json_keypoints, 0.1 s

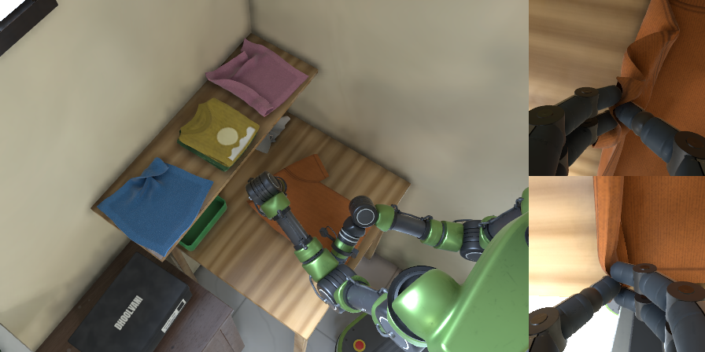R 354 140 855, -6 17 -98, 29 -94 -18, 0, tips 0 -6 145, 12 4 147, -12 4 147. L 602 206 906, -6 17 -98, 33 -93 -18, 0, tips 0 7 146, 12 -5 147, -12 -5 148. Base. Camera 60 567 2493, 37 -24 -90, -61 -79 -4
{"right": {"points": [360.8, 119.8, 972.6, 351.2, 149.9, 856.4, 357.0, 131.1, 852.7], "thumb": [0.0, -6.0, 144.9], "index": [11.5, 3.6, 146.8], "middle": [-11.5, 3.9, 147.1]}, "left": {"points": [608.5, 185.3, 1024.5, 604.8, 196.6, 904.7, 598.2, 215.1, 908.3], "thumb": [0.0, 6.8, 145.6], "index": [11.5, -5.2, 146.9], "middle": [-11.5, -5.0, 147.6]}, "base": [0.0, 0.0, 0.000]}

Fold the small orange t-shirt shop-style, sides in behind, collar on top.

{"right": {"points": [353.3, 141.9, 970.2, 347.0, 163.1, 851.8, 352.9, 144.1, 849.8], "thumb": [0.0, 24.0, 124.9], "index": [11.5, -22.5, 131.0], "middle": [-11.5, -22.7, 130.9]}, "left": {"points": [598.0, 221.7, 1016.9, 598.6, 223.5, 896.5, 590.2, 241.5, 898.4], "thumb": [0.0, -25.6, 123.9], "index": [11.5, 19.7, 132.3], "middle": [-11.5, 23.4, 130.7]}}
